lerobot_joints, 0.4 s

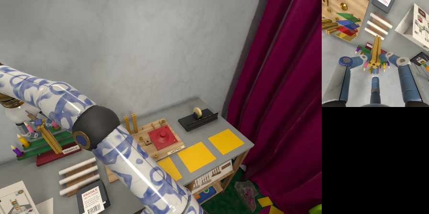R joints -28 44 21 43 -22 87 -48, 573 333 416, 18 -2 -98, 1 100 -1, 23, tips 0 -19 146, 17 9 146, -16 10 146. Torso joints 581. Base. Camera 16 113 858, 68 -34 -65, -45 -89 0
{"j1.pos": -27.7, "j2.pos": 44.0, "j3.pos": 20.6, "j4.pos": 43.2, "j5.pos": -21.7, "j6.pos": 87.4, "j7.pos": -47.9, "grip.pos": 16, "thumb_x.pos": 0.0, "thumb_y.pos": -19.3, "thumb_z.pos": 145.6, "index_x.pos": 17.1, "index_y.pos": 9.4, "index_z.pos": 146.2, "middle_x.pos": -16.4, "middle_y.pos": 9.8, "middle_z.pos": 145.6, "t1.pos": 580.9, "forward.pos": 0.0, "left.pos": 0.0, "turn_left.pos": 0.0}

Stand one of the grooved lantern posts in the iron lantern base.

{"j1.pos": -27.7, "j2.pos": 44.0, "j3.pos": 20.6, "j4.pos": 43.2, "j5.pos": -21.7, "j6.pos": 87.5, "j7.pos": -47.9, "grip.pos": 5, "thumb_x.pos": 0.0, "thumb_y.pos": -13.1, "thumb_z.pos": 143.4, "index_x.pos": 6.8, "index_y.pos": 3.8, "index_z.pos": 141.5, "middle_x.pos": -7.2, "middle_y.pos": 4.7, "middle_z.pos": 141.3, "t1.pos": 580.9, "forward.pos": 0.1, "left.pos": 33.1, "turn_left.pos": 0.0}
